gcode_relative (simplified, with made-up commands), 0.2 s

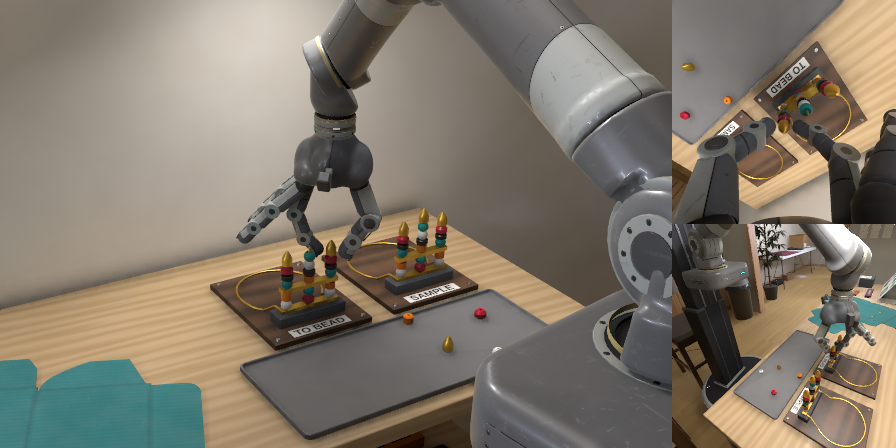R 711 -161 123, 0 0 -100, 79 62 0, 22, tips 0 -24 176, 30 125 157, 0 22 178, -30 125 157. Camera -307 724 782, 68 -60 -42, -65 -76 3

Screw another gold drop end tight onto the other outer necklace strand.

G91 G1 X0.0 Y0.0 Z0.0 A0.0 B0.0 C0.0 S14.3
M100 (thumb) 0.0 4.2 0.0
M100 (middle) 0.0 -4.6 0.1
